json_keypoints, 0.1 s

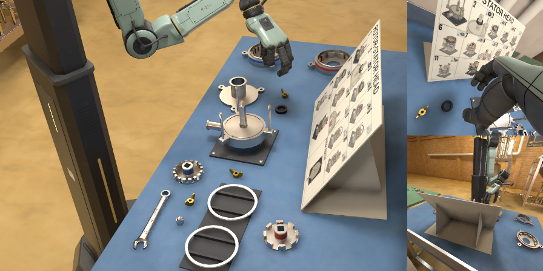R 455 -265 177, 0 0 -100, -2 -100 0, 56, tips 19 19 148, 31 94 150, 8 94 150, -13 48 79. Base. Camera -520 -1422 1110, 40 67 -62, 81 -57 -9
{"arm": {"points": [454.7, -265.0, 297.0, 455.4, -227.3, 177.0, 453.8, -303.3, 177.1], "thumb": [19.4, 18.6, 148.4], "index": [30.7, 93.8, 149.9], "middle": [7.9, 93.8, 149.6], "ring": [-13.1, 48.3, 79.4]}, "base": [0.0, 0.0, 0.000]}

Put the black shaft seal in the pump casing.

{"arm": {"points": [454.9, -265.3, 295.0, 455.5, -227.3, 175.0, 453.8, -303.3, 175.1], "thumb": [19.8, 18.8, 148.7], "index": [30.6, 93.9, 149.8], "middle": [7.9, 94.2, 149.9], "ring": [-13.1, 49.0, 80.1]}, "base": [0.2, 0.0, 0.000]}
